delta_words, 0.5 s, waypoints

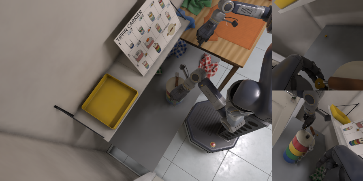R 267 1111 696, -10 99 -9, -75 -14 -65, 24, tips 15 20 124, 15 74 125, 6 44 74, -10 40 66, -22 39 60. L 91 1227 399, 0 100 0, 87 0 49, 16, tips 16 -32 124, 24 -62 125, 6 -63 125, -10 -40 60, -21 -40 54. Base. Camera 1484, -12 93 34, 99 13 0

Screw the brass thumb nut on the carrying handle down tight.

R right 0 open 1t500501500i500499500m500500500r500500500l500500500 L right 1 cw 3 close 15t500486496i498508498m500506498r500499497l500499497
